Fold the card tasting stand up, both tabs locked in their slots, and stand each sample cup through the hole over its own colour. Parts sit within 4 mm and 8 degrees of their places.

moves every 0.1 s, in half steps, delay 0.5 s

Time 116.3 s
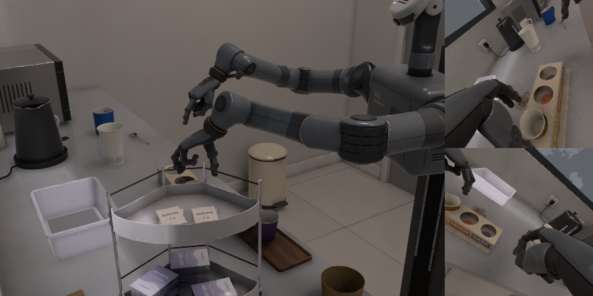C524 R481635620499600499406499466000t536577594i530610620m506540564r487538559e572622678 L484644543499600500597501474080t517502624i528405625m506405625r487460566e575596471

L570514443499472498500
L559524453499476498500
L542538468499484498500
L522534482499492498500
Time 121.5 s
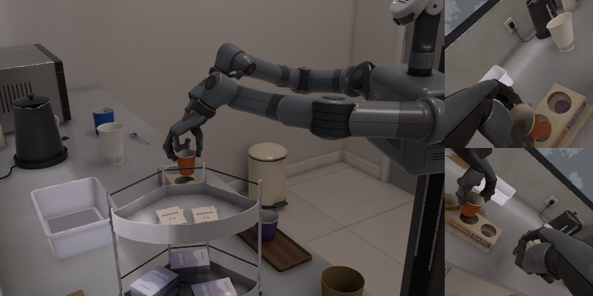C524 R481635620499600500406499466000t536577594i530610620m506540564r487538559e572622678 L471644565501600500598499518053t517489624i527418625m506419624r487459565e562596505

L497534499
L497548499
L497552499
L500546500e498514501
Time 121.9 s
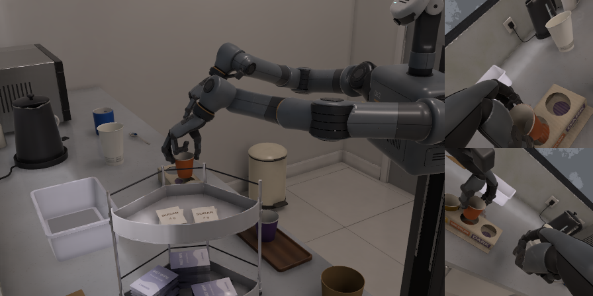C524 R481635620499600500406499466000t536577594i530610620m506540564r487538559e572622678 L470645565500600500598500518053t517489624i527418625m506419624r487459565e562598507

L500538500
L500524500
hold
hold
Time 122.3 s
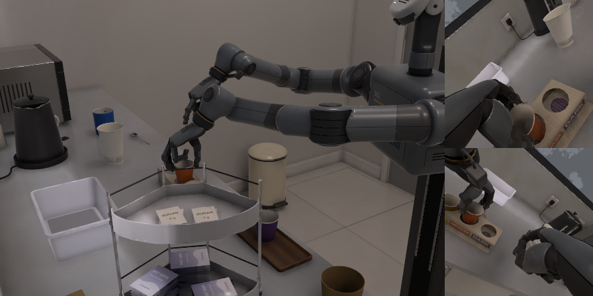C524 R481635620499600500406499466000t536577594i530610620m506540564r487538559e572622678 L469654565500600500598500518053t517489624i527418625m506419624r487459565e562603508

hold
hold
hold
hold
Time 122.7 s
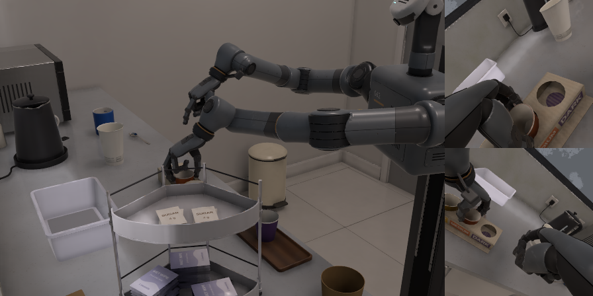C524 R481635620499600499406499466000t536577594i530610620m506540564r487538559e572622678 L469660565500600500598500518053t517489624i527418625m506419624r487459565e562604508

hold
Lt500501500m500499500
Li500499500
Lt500502500i500497500m500498500
Lt500503500i500497500m500497500
Lt500505500i500495500m500494500
Lt500510500i501491500m500489500
Lt500509500i501490500m500490500r500500501
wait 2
Lm500499500
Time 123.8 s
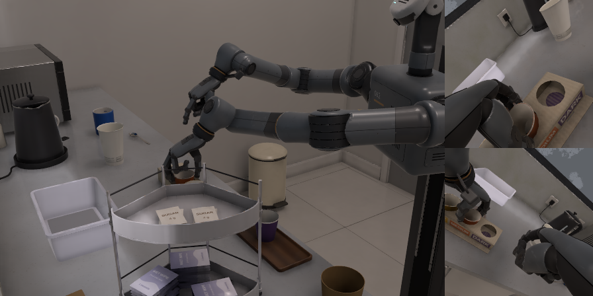C524 R481635620499600500406499466000t536577594i530610620m506540564r487538559e572622678 L469660565500600500598500518059t517491624i527416625m506416624r487459565e562604508

hold
L502498499
L502496499
L500478500
L501458497
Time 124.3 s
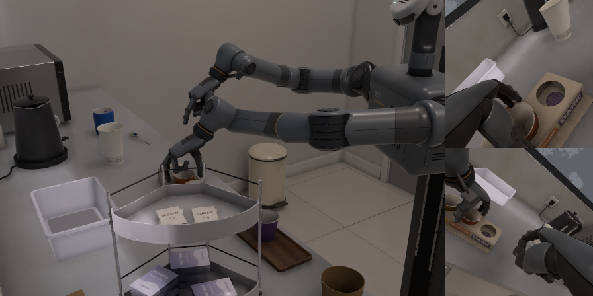C524 R481635620499600500406499466000t536577594i530610620m506540564r487538559e572622678 L469660565500600500598500518080t517501624i528405625m506405624r487459566e562604508

L510438488498504501500
L522426476499508503500
L539438456501514502500
L554462438501522502500e528476395
L565484428501526502500e542482383
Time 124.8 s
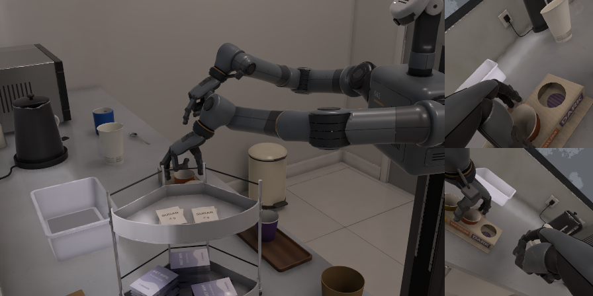C524 R481635620499600500406499466000t536577594i530610620m506540564r487538559e572622678 L470657565500600500598500518080t517501624i528405625m506405624r487459566e562604508

L569496423501526502500
L569500423501528502500
L570502425501528502500
L569502423503528501500
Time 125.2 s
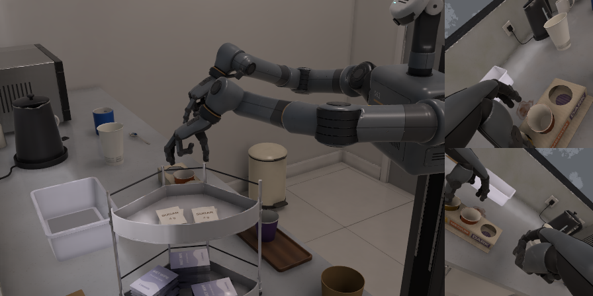C524 R481635620499600499406499466000t536577594i530610620m506540564r487538559e572622678 L476643559498600500599502510080t517501624i528405625m506405624r487459566e564597497

L569502423503528501500e583490421
L569502423501528502500
L569502423501526502500
L569502423500526500500
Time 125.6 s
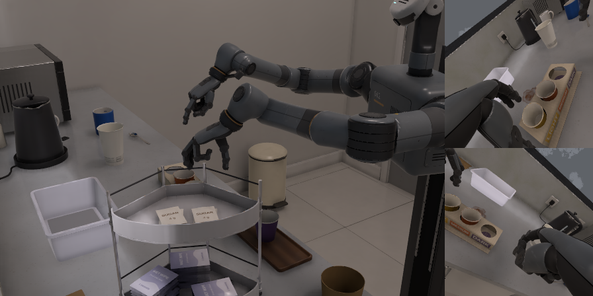C524 R481635620499600499406499466000t536577594i530610620m506540564r487538559e572622678 L491642542495600501599505489080t517501624i528405625m506405624r487459566e575595472

L569502423500528500500
L567508424501528502500
L565516428501526502500
L550528444503520501500
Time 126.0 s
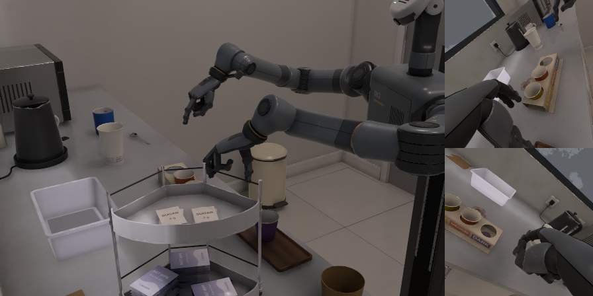C524 R481635620499600499406499466000t536577594i530610620m506540564r487538559e572622678 L506642526493600503595508469080t517501624i528405625m506405624r487459566e594594454

L531538464503512501500
L515530481500506500500
L504514494
L500504500
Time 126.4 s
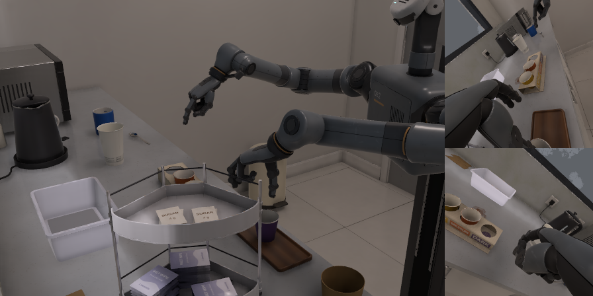C524 R481635620499600499406499466000t536577594i530610620m506540564r487538559e572622678 L522643508491600505585510449080t517501624i528405625m506405624r487459566e622589443

hold
Lt500499500i500501500m500502500
L501508497t500493500i499507500m500508500
L501520497t500489500i499511500m500511500
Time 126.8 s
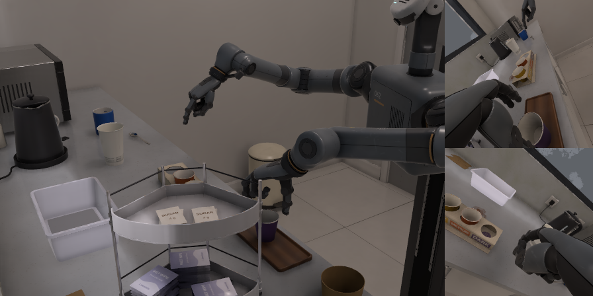C524 R481635620499600500406499466000t536577594i530610620m506540564r487538559e572622678 L527649503491599506582511444080t517501624i528405625m506405624r487459566e628588443

L501532497t500498500i500501500m500501500
L502538499t500494500i500502500m500503500r500500499
L502534499t500498500i500504500m500503500r500501500
L500524500t500497500i500504500
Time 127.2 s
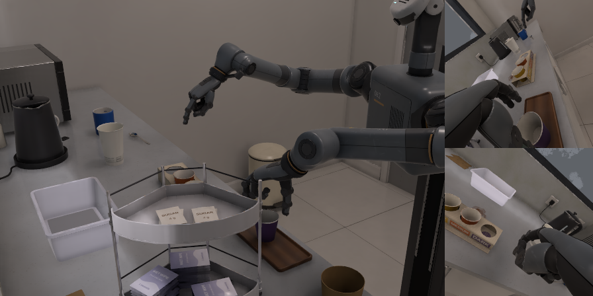C524 R481635620499600500406499466000t536577594i530610620m506540564r487538559e572622678 L527649503491599506582511444078t517501624i528406625m506406624r487459566e627589443

L500512500t500501500i500499500m500501500
Lt500496500i500501500m500502500
Lt500498500i500502500m500501500
Lt500497500i500502500m500502500
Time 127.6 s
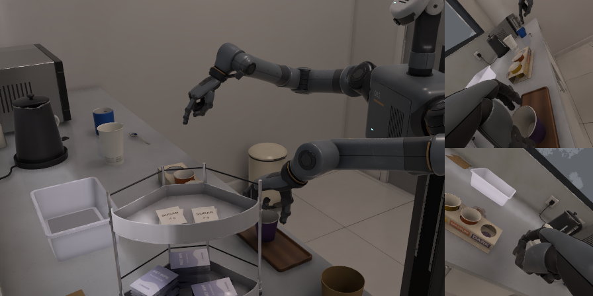C524 R481635620499600500406499466000t536577594i530610620m506540564r487538559e572622678 L527656503491599506582511444063t517492624i527412625m506413624r487459566e627591442

Lt500494500i500503500m500504500r500499498
Lt500491499i500504499m500505499r500500497
L500496500r500500497
L500488500i500504500m500506499r500500497
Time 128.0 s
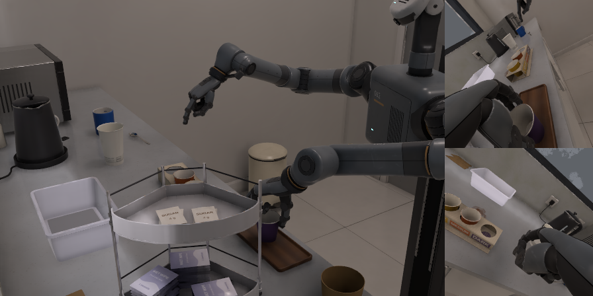C524 R481635620499600500406499466000t536577594i530610620m506540564r487538559e572622678 L527659503491599506582511444057t517490624i527416625m506417624r487460566e626592442

L500474500t500495500i500502500m500505500r500500497
L500462500t500497500m500504500r500500497
L501448502t500498500i500501500m500502500r500499498
L501440502t501498500i500500501r500499500
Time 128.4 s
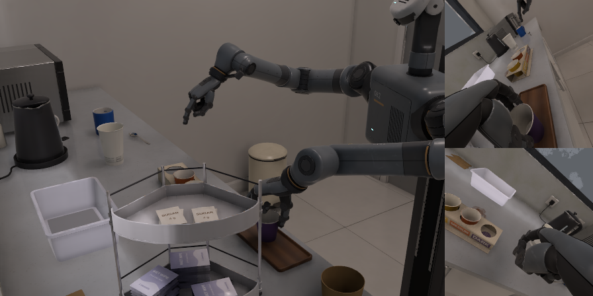C524 R481635620499600500406499466000t536577594i530610620m506540564r487538559e572622678 L527658503491599506582511444054t517488624i527418624m506418624r487460564e626592442

L500456500t501499500i500499500r500500501
Lt500499500r500500502
L500498500m500501500r500500503
Lt499500500
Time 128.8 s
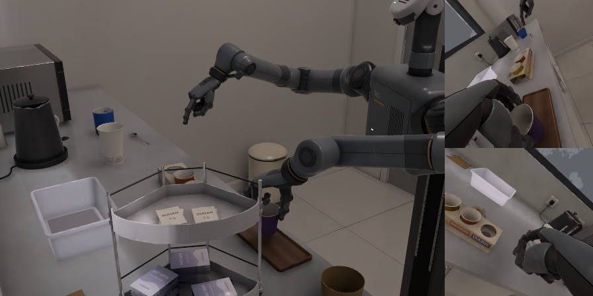C524 R481635620499600500406499466000t536577594i530610620m506540564r487538559e572622678 L527652502491599506582511444053t517488624i527419624m506419624r487460560e627590442

L500498500r500500502
L492484511e488492504
L482466522500498500500t500499500r500501501
L469452540500496500500
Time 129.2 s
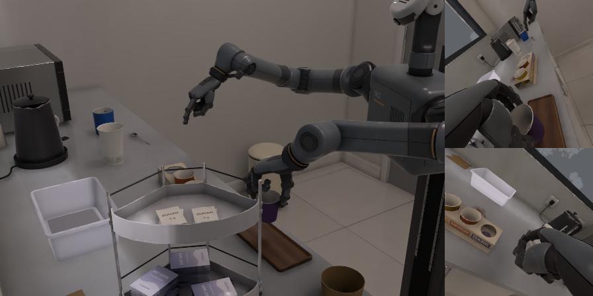C524 R481635620499600500406499466000t536577594i530610620m506540564r487538559e572622678 L527645503491599506582511444053t517488624i527418624m506419625r487459562e628588443

L455446554500494500500r500500501
L444456568500494500500
L439476575500494500500
L437490580500492500500
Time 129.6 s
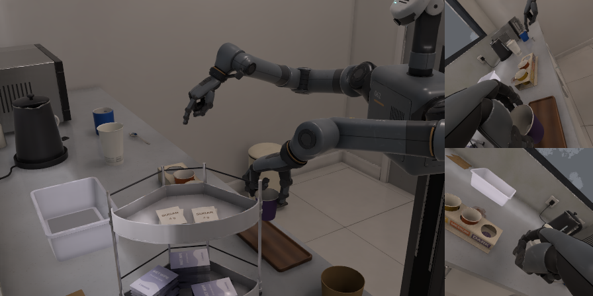C524 R481635619499600500406499466000t536577594i530610620m506540564r487538559e572622678 L526642504491599506582511444054t516489624i527418624m506419625r487459564e628587443

L435496581500492500500e408508544
L437500580499492503500e412504553
L437500580499492503500e418504559
L437502580501492502500
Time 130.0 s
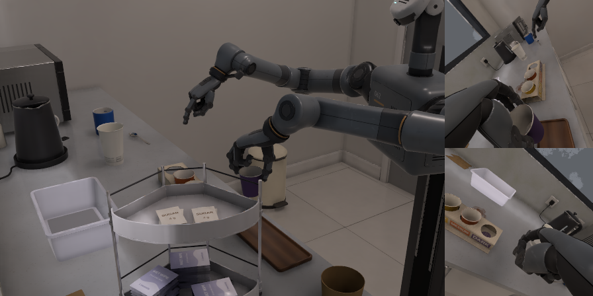C524 R481635620499600500406499466000t536577594i530610620m506540564r487538559e572622678 L515633517491599506585510448054t517489624i527418624m506419625r487459565e614587446

L435500579501494502500
L434502578499494503500
L435500579499492503500
L437500580501492502500e444502590
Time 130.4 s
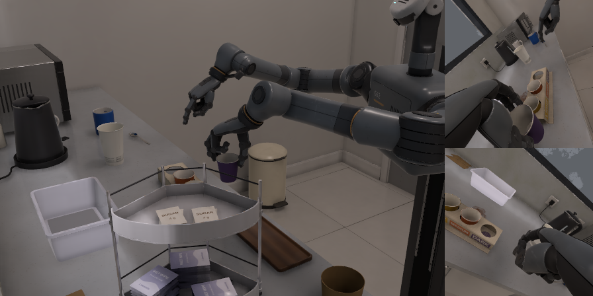C524 R481635620499600500406499466000t536577594i530610620m506540564r487538559e572622678 L501632534491600505588510453054t517489624i527418624m506419625r487459565e594589455

L437500580501492502500e453500595
L436508579499492503500e460508600
L437518576499492503500e468514605
L441534570501494502500e475522606
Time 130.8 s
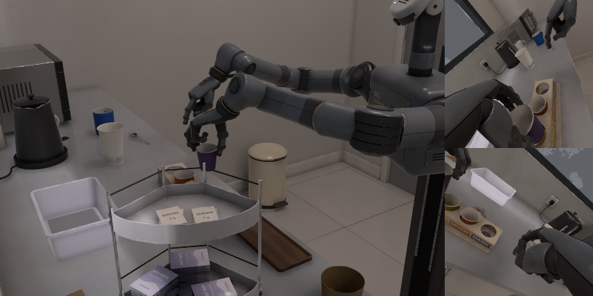C524 R481635620499600500406499466000t536577594i530610620m506540564r487538559e572622678 L485632554491600504590510458054t517489624i527418624m506419625r487459565e573591475

L446550562501494502500
L460552549
L472548534500498504500
L483532515
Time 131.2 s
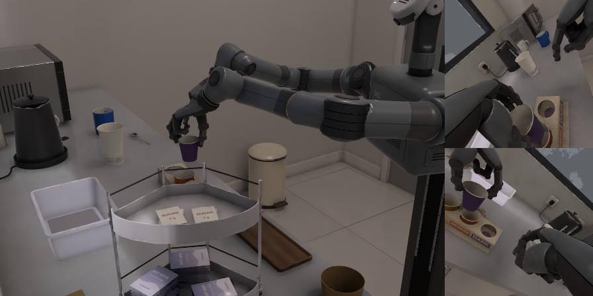C524 R481635620499600500406499466000t536577594i530610620m506540564r487538559e572622678 L473633569491600503592509463054t517489624i527418624m506419625r487459565e566592492

L492512502501498502500
hold
hold
L501520502
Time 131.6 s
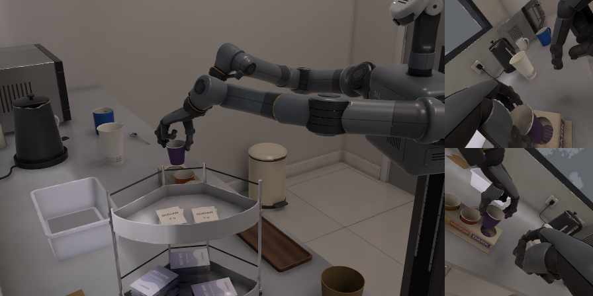C524 R481635620499600500406499466000t536577594i530610620m506540564r487538559e572622678 L462644583491600503594510466054t517489624i527418624m506419625r487459565e562599518

L502540504
L501550502
L499546498
L500540500
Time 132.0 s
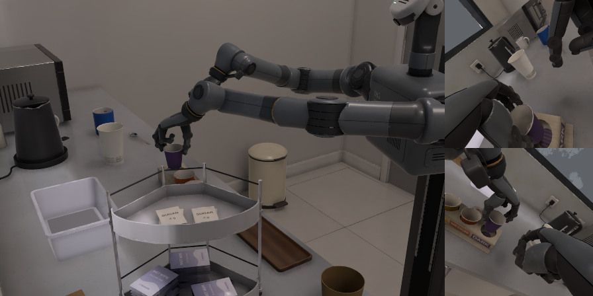C524 R481635620499600500406499466000t536577594i530610620m506540564r487538559e572622678 L461646583490599504594511467054t517489624i527418624m506419625r487459565e562601519

L501530502
L501516502
hold
L501500497
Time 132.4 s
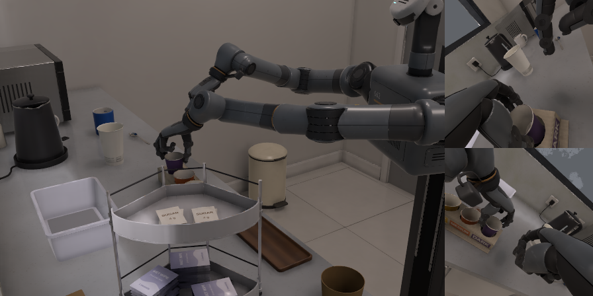C524 R481635620499600499406499466000t536577594i530610620m506540564r487538559e572622678 L461654583490599504594510467054t517489624i527418624m506419625r487459565e562604520

hold
hold
hold
hold
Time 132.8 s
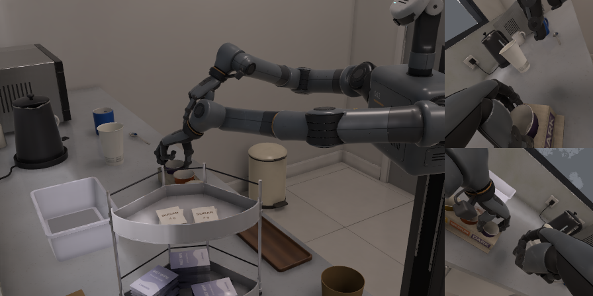C524 R481635620499600499406499466000t536577594i530610620m506540564r487538559e572622678 L461659584490599504594511467054t517489624i527418624m506419625r487459565e562608521

L500498500t501500500m500501500
Lt500501500m500499500
Li500498500
Lt500502500i500497500m500498500
Lt500503500i500497500m500497500
Lt500505500i500495500m500494500
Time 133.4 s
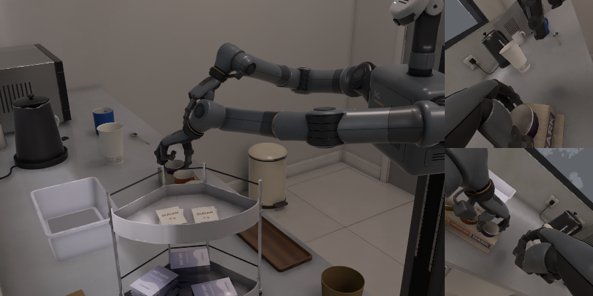C524 R481635620499600499406499466000t536577594i530610620m506540564r487538559e572622678 L461659583490599504594511467054t517489624i527418624m506419625r487459565e562608520

Lt500510500i501490500m500489500r500500501
Lt500509500m500490500
hold
Lr500500501
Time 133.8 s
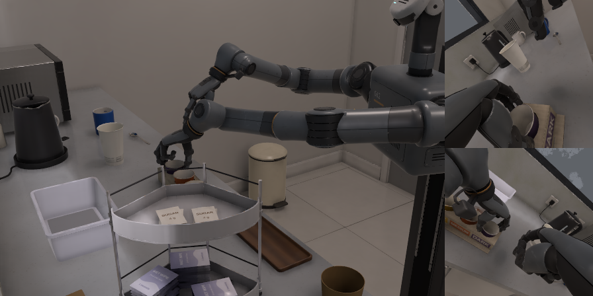C524 R481635620499600500406499466000t536577594i530610620m506540564r487538559e572622678 L461659583490599504594511467058t517491624i527416624m506417625r487459565e562608520

hold
hold
L500498500
L500494500
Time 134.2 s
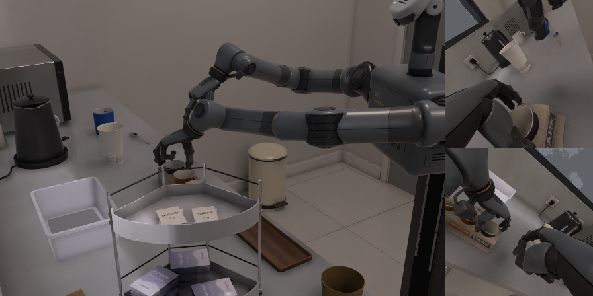C524 R481635620499600500406499466000t536577594i530610620m506540564r487538559e572622678 L461659583490599504594511467076t517499624i528407625m506407625r487459566e562608520

L502478499
L501460497e500472491
L502438490
L504422485
L505416478
L506416472
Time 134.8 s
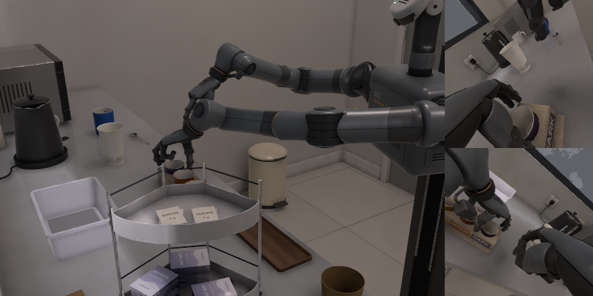C524 R481635620499600500406499466000t536577594i530610620m506540564r487538559e572622678 L461658583490599504594511467080t517502624i528406624m506405625r487459567e562607520

L505428473
L504444480
L502468490
hold
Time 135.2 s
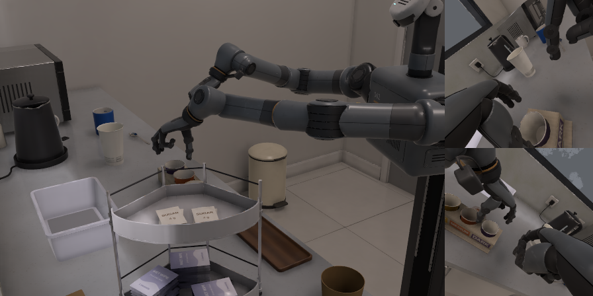C524 R481635620499600499406499466000t536577594i530610620m506540564r487538559e572622678 L461646582490599504594511467080t517502624i528406624m506405625r487459567e562601517

hold
hold
hold
hold
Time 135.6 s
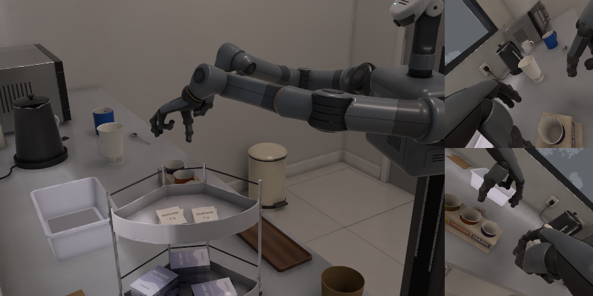C524 R481635620499600500406499466000t536577594i530610620m506540564r487538559e572622678 L462630576490599504594511467080t517502624i528406624m506405625r487459567e562593512

hold
hold
hold
hold
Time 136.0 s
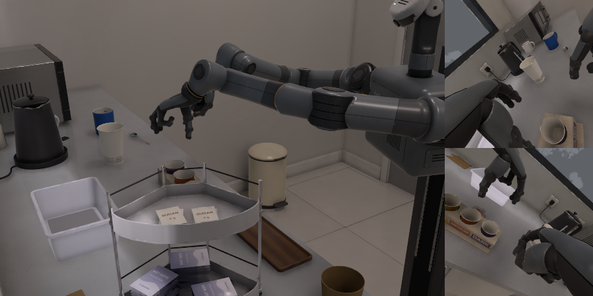C524 R481635620499600499406499466000t536577594i530610620m506540564r487538559e572622678 L462629576490599504594511467080t517502624i528406624m506405625r487459567e562593512

hold
hold
hold
hold
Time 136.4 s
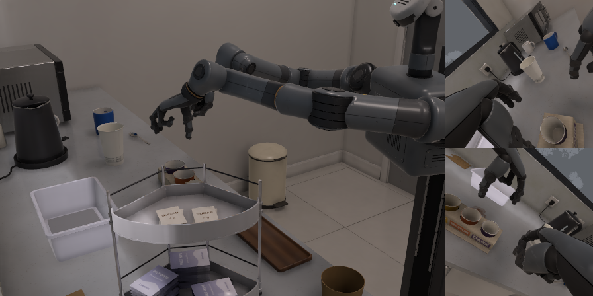C524 R481635620499600499406499466000t536577594i530610620m506540564r487538559e572622678 L462629576490599504594511467080t517502624i528406624m506405625r487459567e562593512

hold
hold
hold
hold
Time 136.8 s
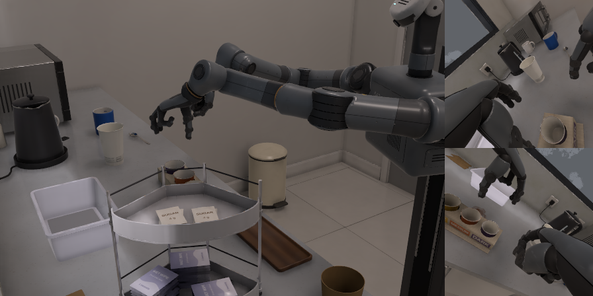C524 R481635620499600499406499466000t536577594i530610620m506540564r487538559e572622678 L462629576490599504594511467080t517502624i528406624m506405625r487459567e562593512

done
